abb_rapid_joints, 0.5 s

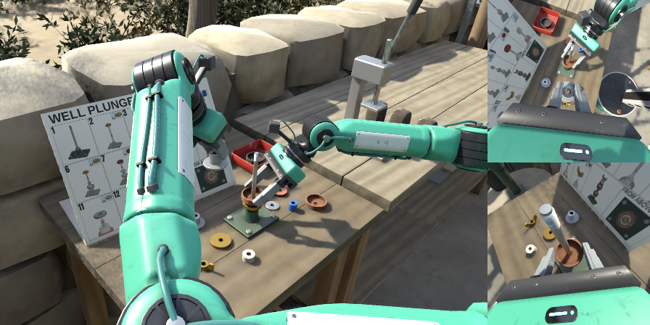R joints 75 2 -77 67 -97 51 -16, 696 214 86, 20 68 -70, 96 -28 0, 55. L joints 94 61 -75 86 115 -83 137, 653 345 264, 19 -54 -82, -94 -33 0, 23. Torso joints 583. Camera 87 671 654, 69 -48 -54, -54 -84 5
T_ROB_R: MoveAbsJ [75.4,2.3,-76.8,66.6,-97.4,51.1,-15.5], vmax, fine, tool0;
T_ROB_R: g_MoveTo 55.4;
T_ROB_L: MoveAbsJ [93.7,60.5,-75.0,85.8,114.5,-82.9,137.3], vmax, fine, tool0;
T_ROB_L: g_MoveTo 22.7;
Set_torso [583.2];

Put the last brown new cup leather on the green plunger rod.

T_ROB_R: MoveAbsJ [74.8,2.1,-77.0,66.1,-97.5,50.6,-16.1], vmax, fine, tool0;
T_ROB_R: g_MoveTo 81.4;
T_ROB_L: MoveAbsJ [93.7,60.3,-74.9,85.9,114.4,-82.7,137.5], vmax, fine, tool0;
T_ROB_L: g_MoveTo 11.3;
